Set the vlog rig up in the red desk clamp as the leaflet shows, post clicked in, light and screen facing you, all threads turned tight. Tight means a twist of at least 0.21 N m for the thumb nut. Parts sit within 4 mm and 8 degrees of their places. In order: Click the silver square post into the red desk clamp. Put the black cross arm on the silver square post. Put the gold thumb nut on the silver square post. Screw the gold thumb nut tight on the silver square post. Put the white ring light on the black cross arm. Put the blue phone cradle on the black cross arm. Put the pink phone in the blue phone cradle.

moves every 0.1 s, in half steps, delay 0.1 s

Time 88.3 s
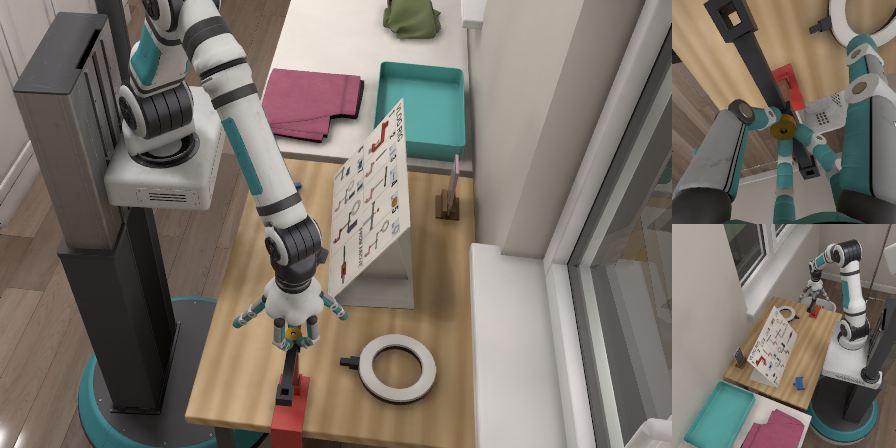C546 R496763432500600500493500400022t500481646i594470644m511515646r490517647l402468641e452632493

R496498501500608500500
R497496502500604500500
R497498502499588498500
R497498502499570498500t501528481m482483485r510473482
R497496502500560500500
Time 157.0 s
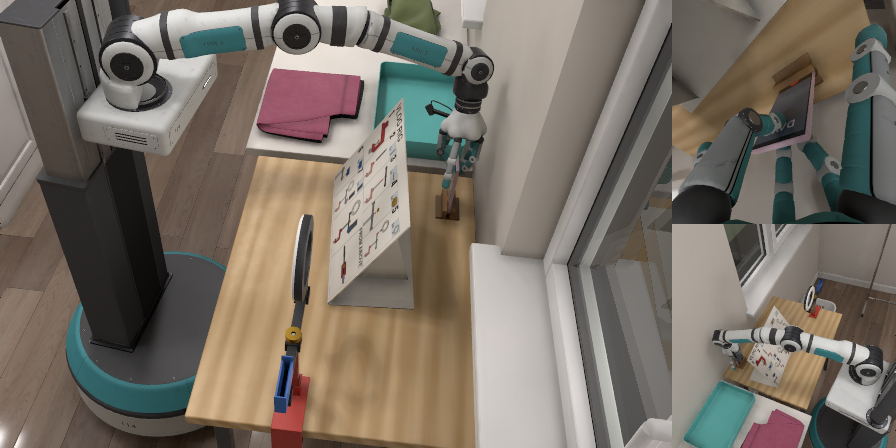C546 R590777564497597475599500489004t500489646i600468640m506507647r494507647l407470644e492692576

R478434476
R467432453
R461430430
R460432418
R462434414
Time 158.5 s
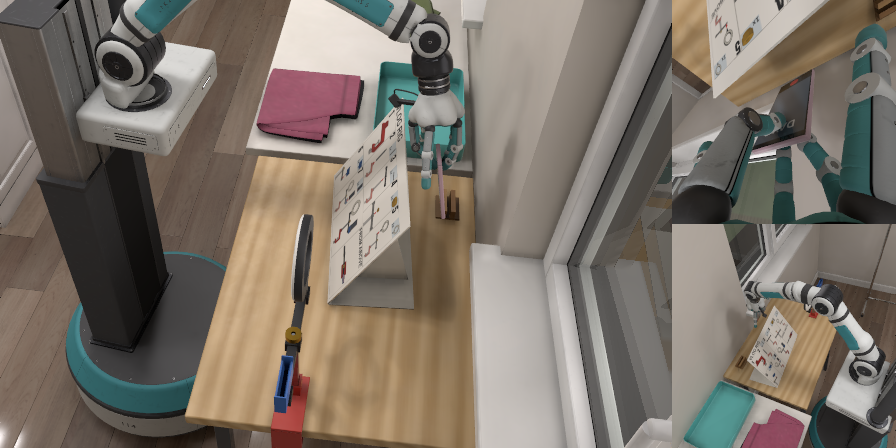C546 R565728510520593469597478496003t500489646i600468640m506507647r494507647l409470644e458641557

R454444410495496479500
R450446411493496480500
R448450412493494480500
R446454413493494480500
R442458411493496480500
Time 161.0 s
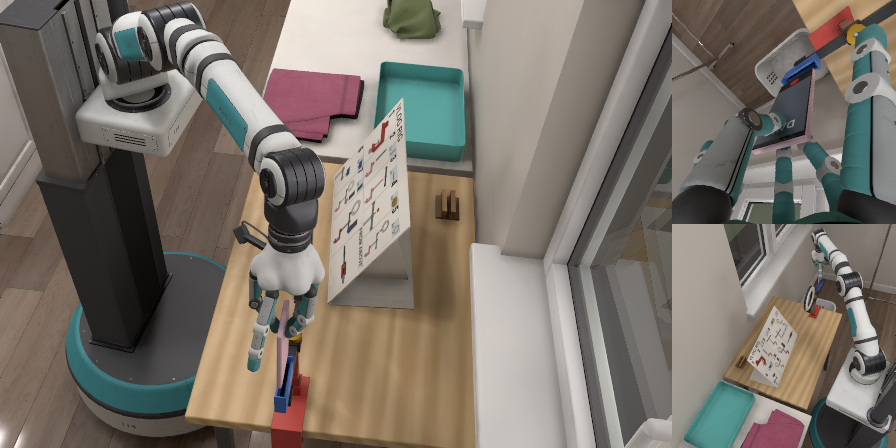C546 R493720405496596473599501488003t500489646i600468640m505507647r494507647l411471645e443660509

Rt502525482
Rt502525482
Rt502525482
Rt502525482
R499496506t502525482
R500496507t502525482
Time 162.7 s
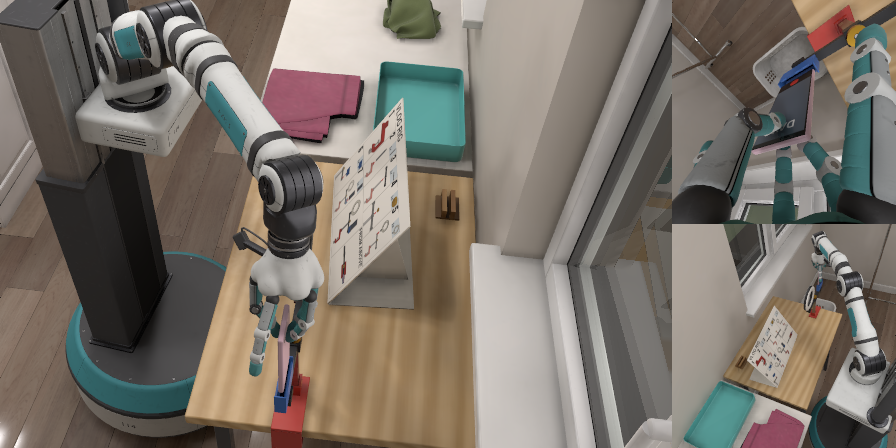C546 R494723405497596473599500489003t500489646i600468640m505507647r494507647l411471645e443660510

R498508504t502525483
R498508504t502525483
R498508504t502525482
R498508504t502526481m484480480
R498508501t502526481
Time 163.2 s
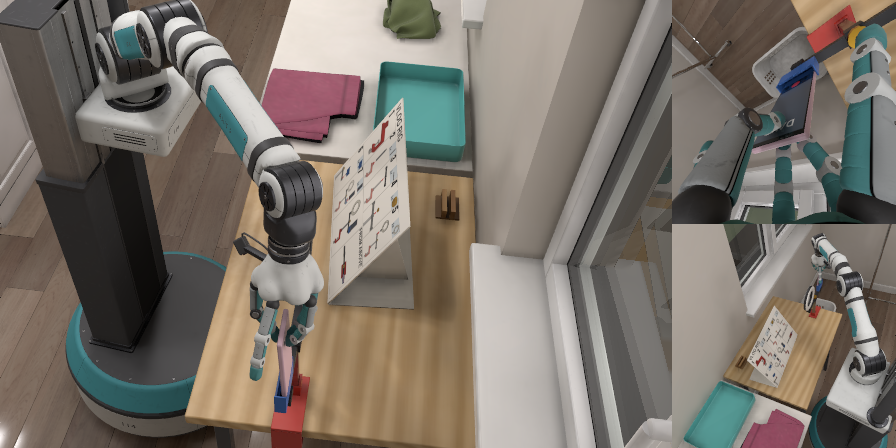C546 R494726405497596473599500489003t500489647i600468640m505507646r494507646l411471645e443660510

R500510503t502526482
R498514504t502525482
R500498503500500500500t502525482m484480481
R498496501t502526482
Rt502526482
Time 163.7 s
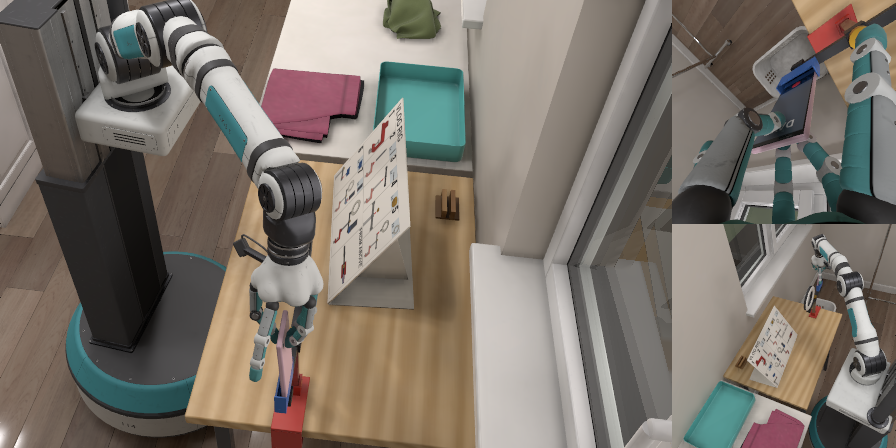C546 R494727405497596472599500489003t500489646i600468640m505507646r494507646l411471645e443660510

Rt502526482
R498498504t502526482
Rt502526482
Rt502526481
R498498504502500503500t502526481
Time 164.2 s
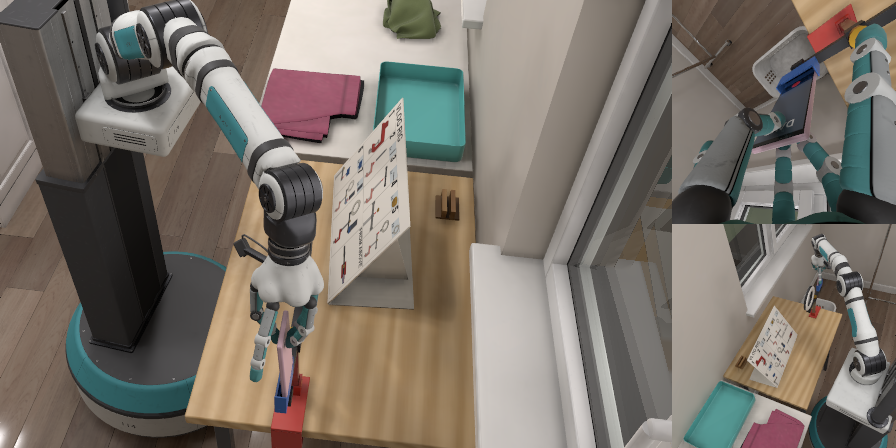C546 R494727405497596473599500489003t500489647i600468640m505507646r494507646l411471645e443660510

R498498504501502509500t502526481
R500500503500502510500t502526481
R500504503t502526481
R497510502t502526481
R497514502t502526482
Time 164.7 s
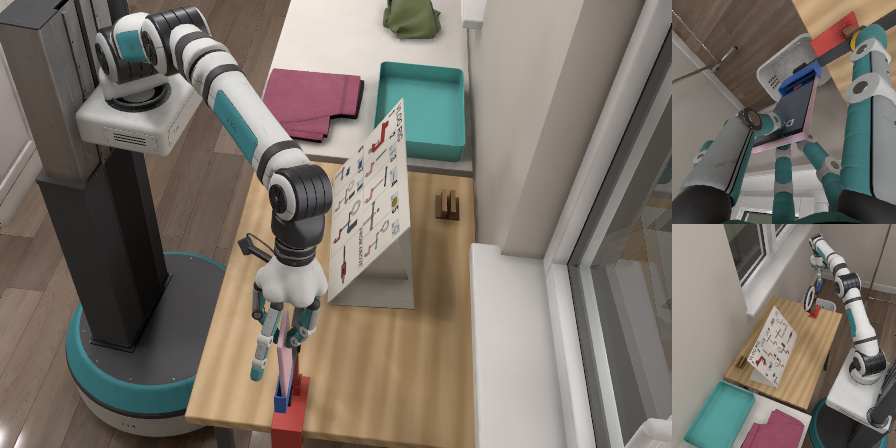C546 R494727405492596473599505488003t500488647i600468640m505507646r494506646l411471645e445662509

R498516504t502526481m485480482
R498520504t502526481
R498498501t502526481r518477478
Rt502526481m485481482
Rt500528478m485480481r516479481
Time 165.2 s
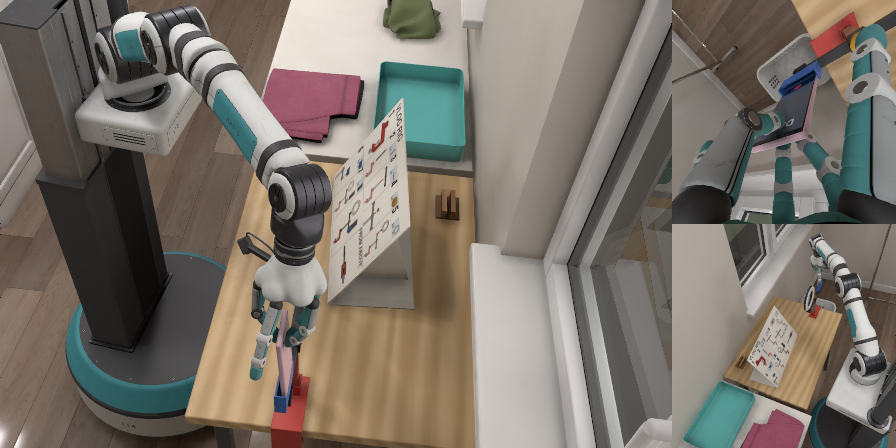C546 R494727405492596473599505488003t500488647i600468640m505507646r494506646l411471645e445662509

hold
hold
hold
R498492504
R498484504
R497478502
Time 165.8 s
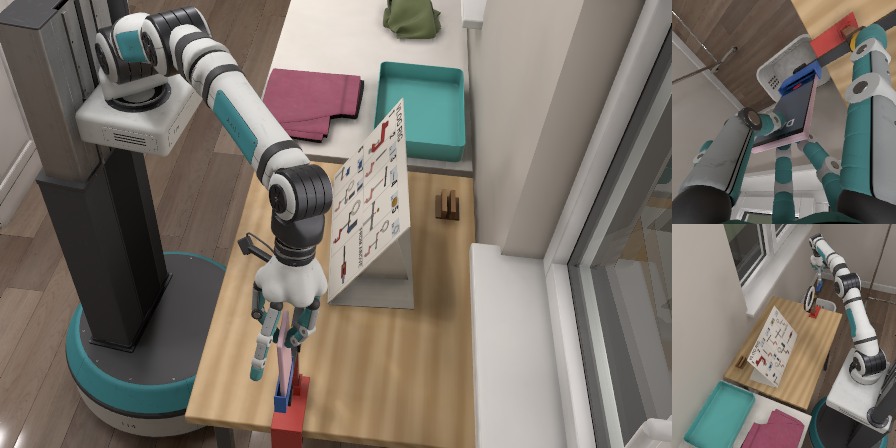C546 R494726405492596474599505488003t500489646i600468640m506507646r494507646l411471645e445663509

R497478502
R498484504
hold
hold
hold
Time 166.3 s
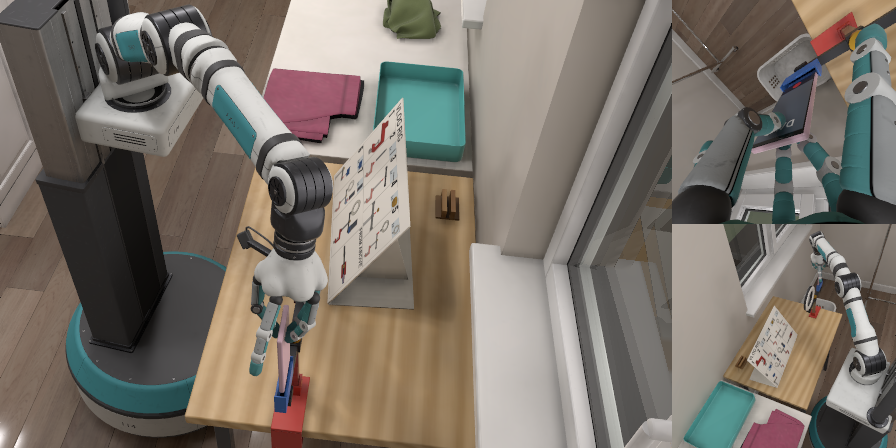C546 R494723405492596473599505488003t500489646i600468640m506507646r494507646l411471645e445662509

hold
R498496501500500503500t500527480m484479480r516478480
R498500501
R500504503
R498506504
R498506504
R497508502
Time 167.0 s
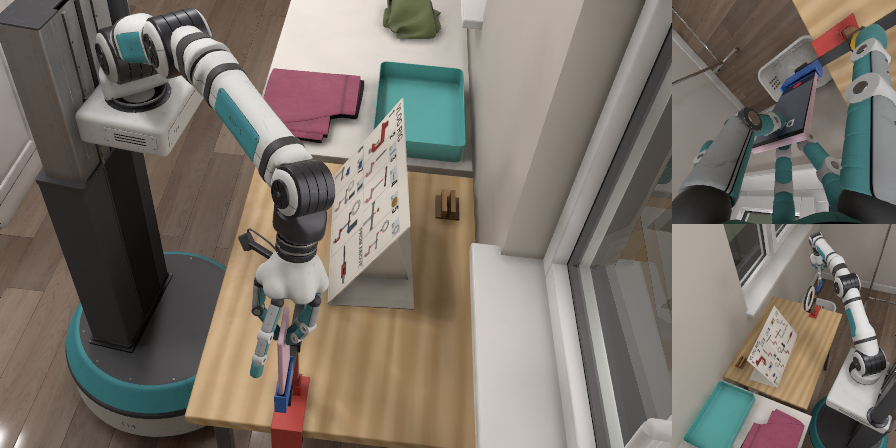C546 R494725405491596473599506488003t500489646i600468640m505507646r494507646l411471645e445663508

R497508502
R498508504
R498508504
R498508504
R497508502
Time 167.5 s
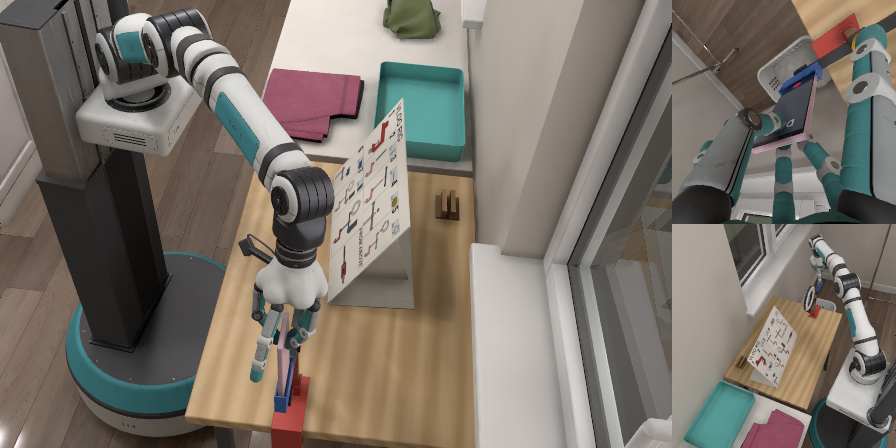C546 R494728405491596473599506488003t500489646i600468640m505507646r494507646l411471645e445663509

R500508503
R500508503
R498508504
R497508502
R497506502499502498500
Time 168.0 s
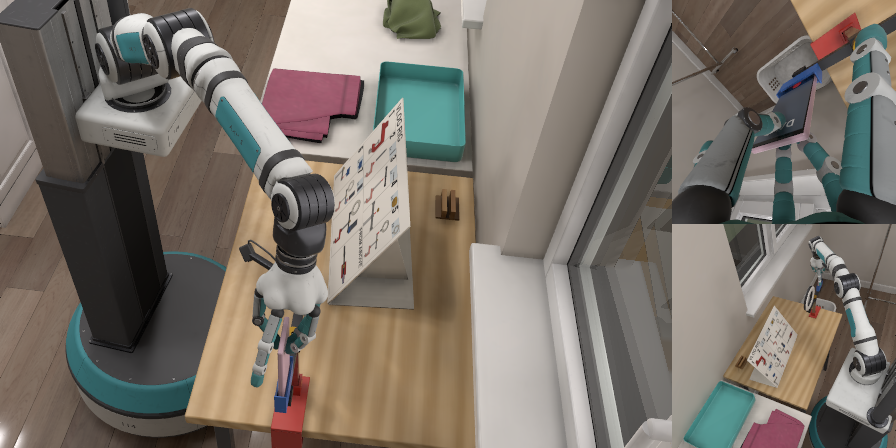C546 R494731405491596473599506488003t500489646i600468640m505507646r494507646l411471645e445663508

R498508504
R498508504
R500508503
R500504503
hold
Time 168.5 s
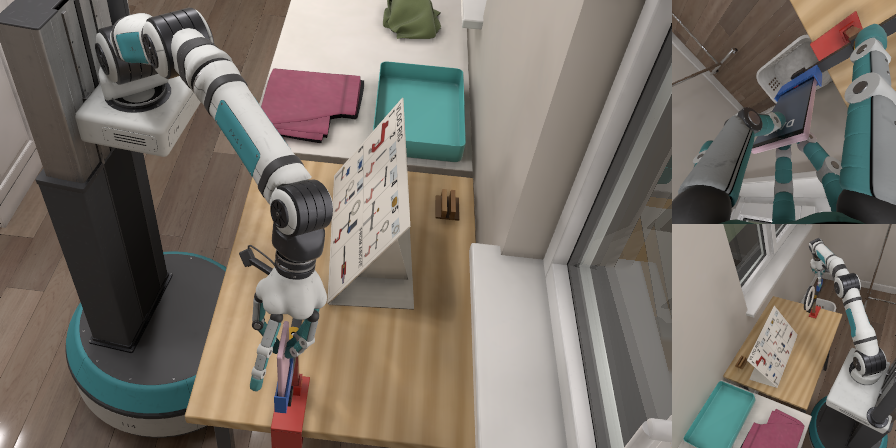C546 R494734405491596473599506487003t500489646i600468640m505507646r494507646l411471645e445663508

hold
Rt500514491m491489491r508488491
Rt500499500m500499500r500499500
Rm500501500r500501500
R497500502m500501500r500501500
Rt500501499m500501499
R497496502t500500499m500501499r500500499
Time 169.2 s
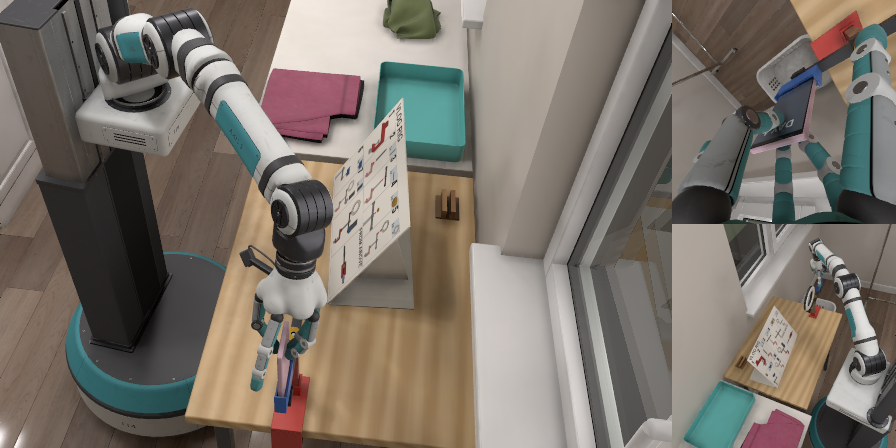C546 R494734405491596473599506487008t500486647i600468640m507509647r493509647l411471645e445664508

R498482504t500496499i501500499m502503499r498503499l498500499
R500464503t500491500i507498495m505507500r495507500l488496494
R500446503t500488500i510497492m507510500r493510500l484495491
R498434504t500491500r494509500l485495490
R497424507t500497500i507498494r496506500l490497492
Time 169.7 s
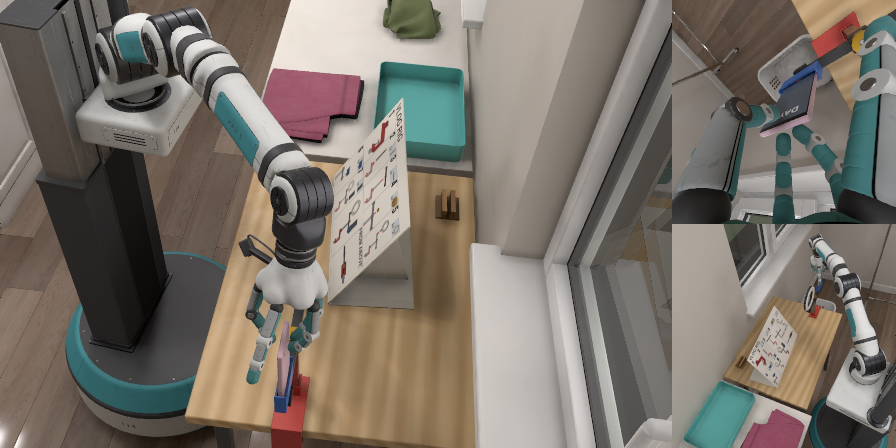C546 R494724405491596473599506487029t500475646i608465634m513517646r487517646l397467637e445663509

R494422512i505498496l491497493
R486426525m501502500l493498494
R476432539
R468444552i501500499
R462458561
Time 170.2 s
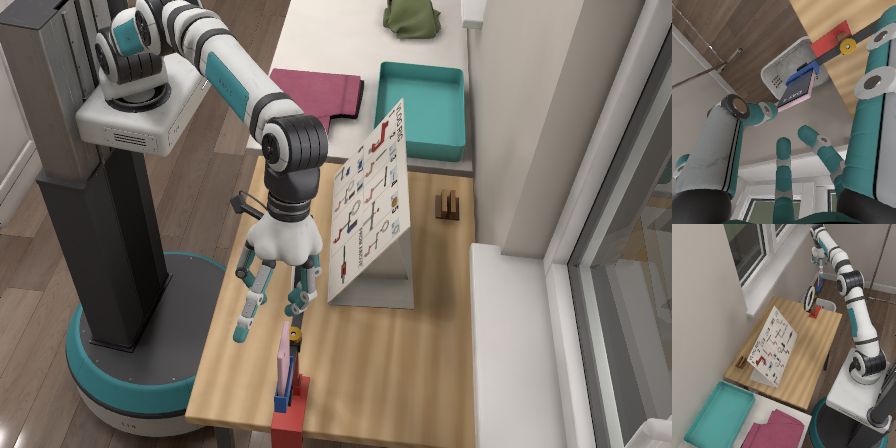C546 R490707411491596473599505487034t500475646i611464631m515520646r485520646l388464630e442656513

R458470566501500502500i502499498
R458478569i503499497
R460486565
R463490558i501500499
R471494545i501500499
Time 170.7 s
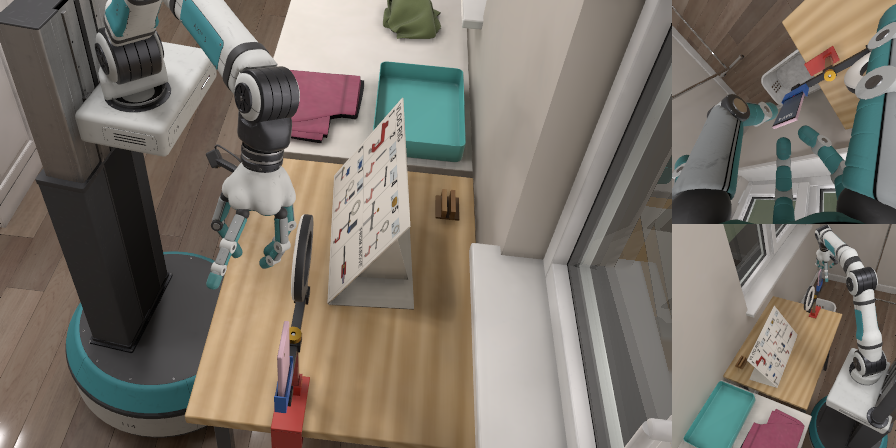C546 R480702428491596473599506487034t500475646i612464630m515520646r485520646l388464629e432637529

R480496534
R488498518i502499498
hold
hold
Ri501500499
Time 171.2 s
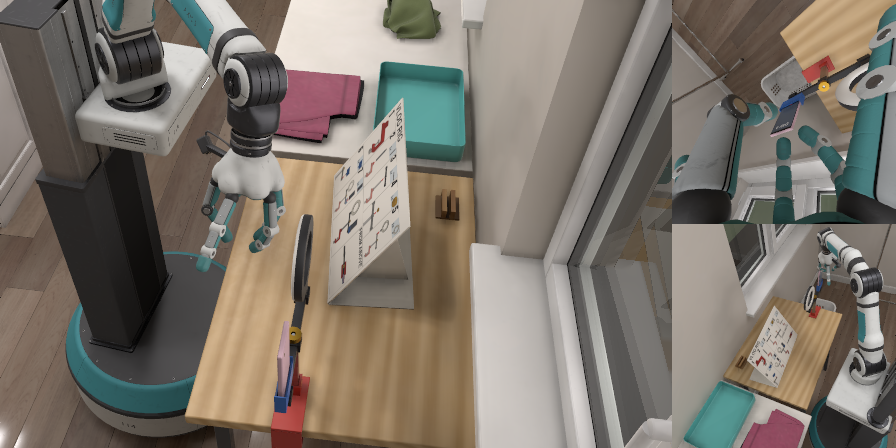C546 R477701433491596473599506487034t500475646i612463630m515520646r485520646l388464629e428632536

hold
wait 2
Ri502499498
hold
hold
Ri501500499
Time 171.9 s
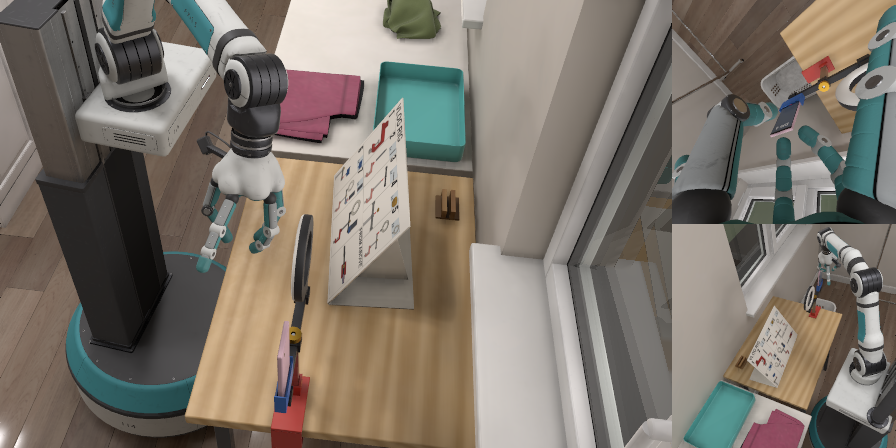C546 R477701433491596473599506487034t500475646i612464630m515520646r485520646l388464629e428632536

hold
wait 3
Ri502499498
hold
hold
hold
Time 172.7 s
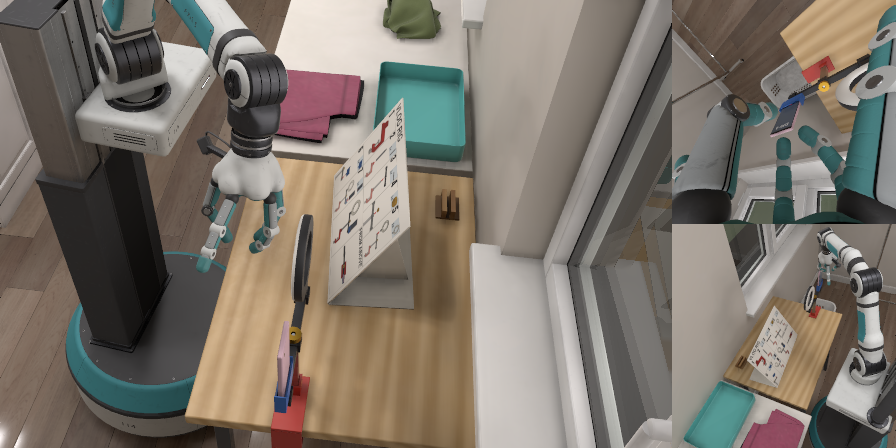C546 R477701433491596473599506487034t500475646i613463629m515520646r485520646l388464629e428632536

hold
hold
hold
hold
hold
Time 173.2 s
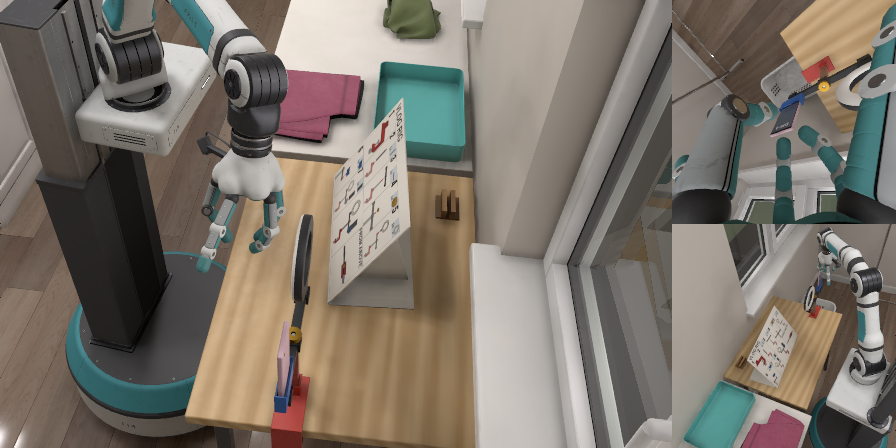C546 R477701433491596473599506487034t500475646i613463629m515520646r485520646l388464629e428632536

done
